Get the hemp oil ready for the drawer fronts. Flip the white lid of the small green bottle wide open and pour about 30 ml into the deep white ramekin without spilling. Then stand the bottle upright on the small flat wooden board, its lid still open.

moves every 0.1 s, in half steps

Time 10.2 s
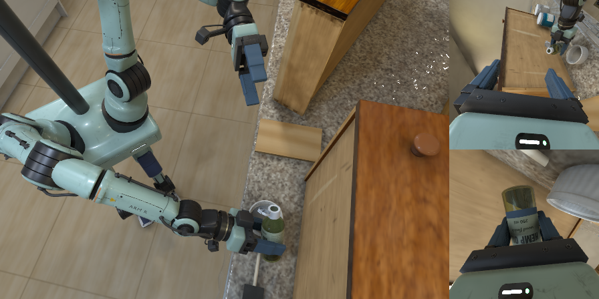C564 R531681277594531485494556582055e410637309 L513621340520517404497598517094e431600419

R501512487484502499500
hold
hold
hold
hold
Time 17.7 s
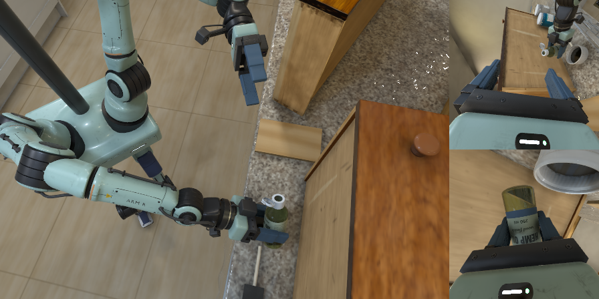C564 R532675285593534489495543590055e407635306 L513621340520517403497598517094e431600419

R528506627524498501500
R528510627521500501500
R526512623523500502500
R528510624523500502500
R528508621524500501500
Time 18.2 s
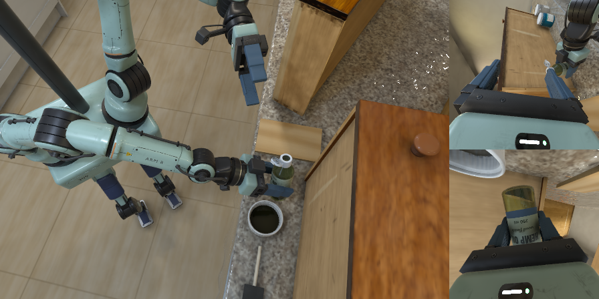C564 R539677315593537496494525597055e414631325 L513621340520517403497598517094e431600419

R528510627523500500500
R528510624523500500500
R528510624521500501500
R528512621521500501500
R525520616521500501500
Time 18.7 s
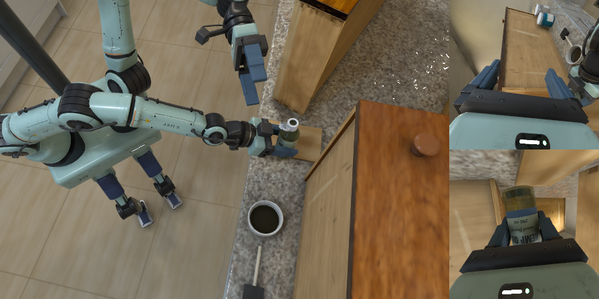C564 R545680344593538503494506600055e419635342 L513621340520517403497598517094e431600419

R519536587
R512548554506500500500
R508542524
R503524508
R500510500
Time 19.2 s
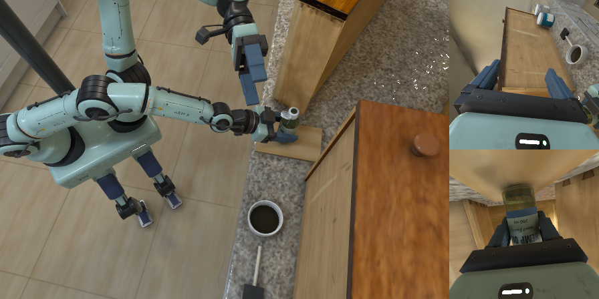C564 R548688357593537505494500600055e423641352 L513621340520517403497598517094e431600419

hold
hold
R500502500501500501500
R500502500501500501539
hold
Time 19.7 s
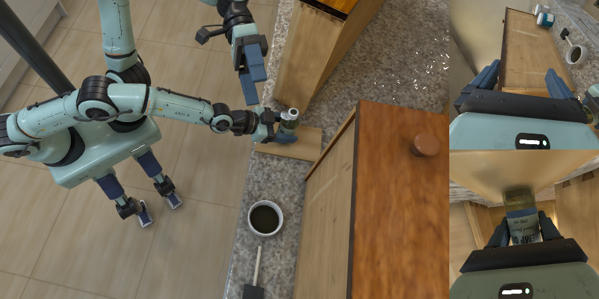C564 R548688357593537505494500600057e423641352 L513621340520517403497598517094e431600419

R500500500
hold
R496498499
R479498499
R456494499
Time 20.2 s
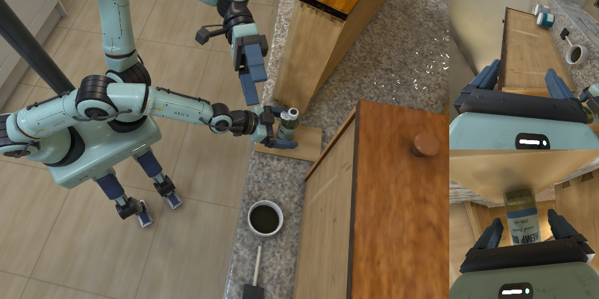C564 R548688357592538506494500600094e422640352 L513621340520517403497598517094e431600419

R425486497
R402478495e437412537
R391468492
R395460494
R414462495
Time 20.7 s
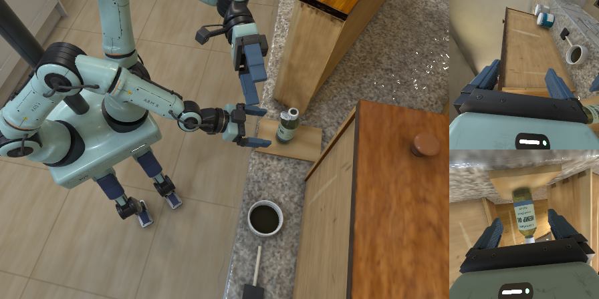C564 R525682356593537506494500600094e408621358 L513621340520517403497598517094e431600419

R436470497
R466484498
R486492500
hold
hold
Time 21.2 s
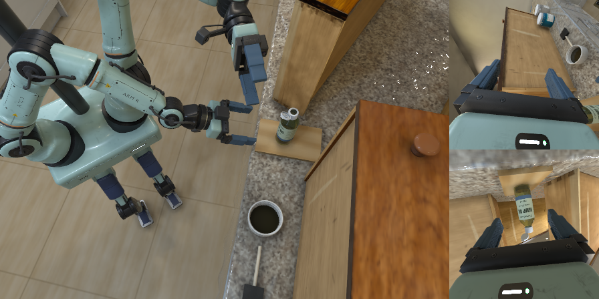C564 R517678355592538506494500600094e401614358 L513621340520517403497598517094e431600419

hold
hold
hold
hold
hold
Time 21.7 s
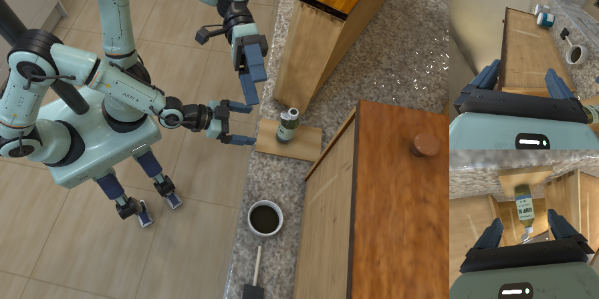C564 R517678355592538506494500600094e401614358 L513621340520517403497598517094e431600419

hold
hold
hold
hold
hold
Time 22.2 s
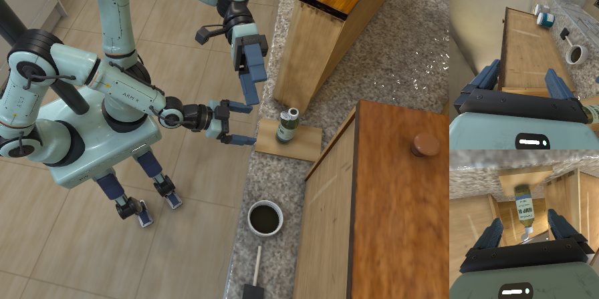C564 R517678355592538506494500600094e401614358 L513621340520517403497598517094e431600419

hold
hold
hold
hold
hold
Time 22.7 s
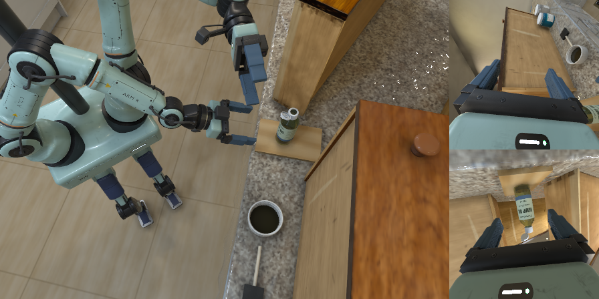C564 R517678355592538506494500600094e401614358 L513621340520517403497598517094e431600419

done
